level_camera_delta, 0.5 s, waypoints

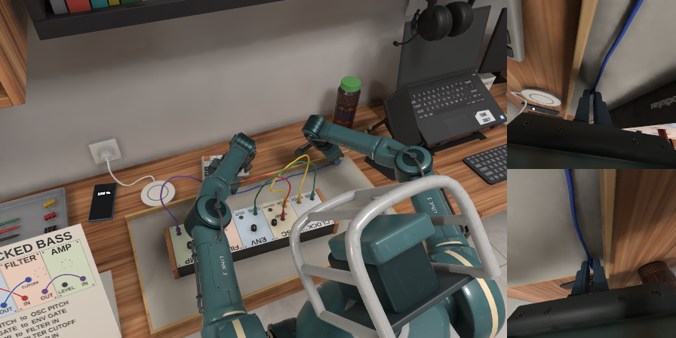R 278 882 909, 46 86 23, -43 -1 90, 8. L -132 883 734, -50 82 -27, 47 -1 -88, 8. Base. Camera 919, 0 71 70, 100 0 0

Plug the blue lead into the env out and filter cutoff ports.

R500354475509528549492 L500363479548464487492 B500500500
